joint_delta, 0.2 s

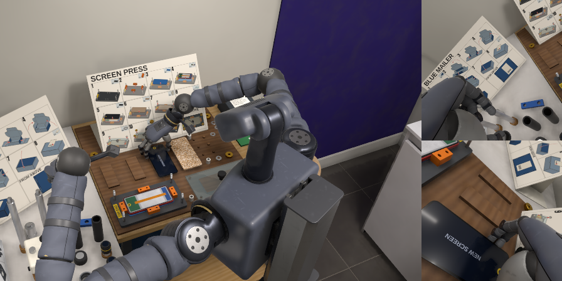R joints 91 43 -113 90 112 -33 -37, 571 -141 24, 6 -1 -100, 37 93 1, 70, tips 15 3 124, 24 87 125, 6 87 125, -10 40 63, -21 40 57. L joints 130 84 -92 127 98 -85 32, 400 310 321, 0 0 -100, -97 25 0, 14, tips 15 -27 124, 15 -67 125, 6 -43 74, -10 -40 66, -21 -39 60. Torso joints 636. Base. Camera -383 739 1311, 46 -57 -68, -73 -67 7

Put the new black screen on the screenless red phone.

R504502502503500497502485t501514500i499491500m500492499r500500498l500500498 Lt500500500i500500500m500500500l501500500 B500500500
